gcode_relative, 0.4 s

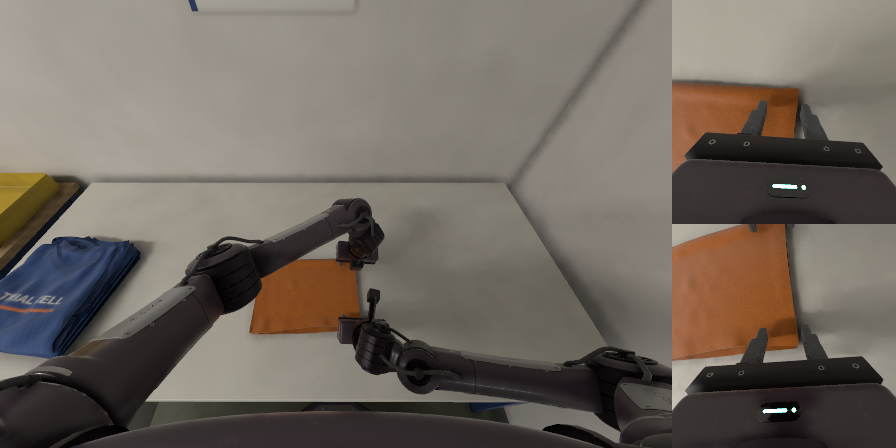R 371 -51 831, 54 11 -83, 0 -99 -14, 48. L 547 -45 831, 26 14 -96, 0 -99 -14, 48. Base. Head 0 50. Camera 133 -2 1513, 64 0 -77, 0 -100 0

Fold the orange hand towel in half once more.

T1 G91 G1 X-0.3 Y0.2 Z-11.4 A0.0 B0.0 C0.0 S41.9
T2 G91 G1 X-0.2 Y0.8 Z-11.6 A0.1 B0.1 C0.0 S41.9
